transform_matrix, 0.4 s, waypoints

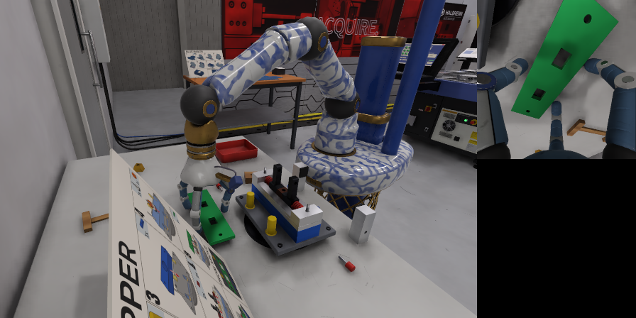R 646 6 27, 2 -1 -100, 96 -29 2, 86, tips 0 -52 147, 44 26 147, -44 25 147. Base. Camera 899 411 394, -60 -67 -44, -75 66 2
matrix: 0.287 0.958 0.019 0.646 0.958 -0.287 -0.014 0.006 -0.008 0.023 -1.000 0.027; gripper: 0.086; thumb: 0.000 -0.052 0.147; index: 0.044 0.026 0.147; middle: -0.044 0.025 0.147
base: 0.000 0.000 0.000

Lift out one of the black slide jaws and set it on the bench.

matrix: 0.254 0.967 0.020 0.644 0.967 -0.254 -0.013 0.008 -0.008 0.023 -1.000 0.059; gripper: 0.074; thumb: 0.000 -0.044 0.147; index: 0.037 0.022 0.147; middle: -0.037 0.021 0.147
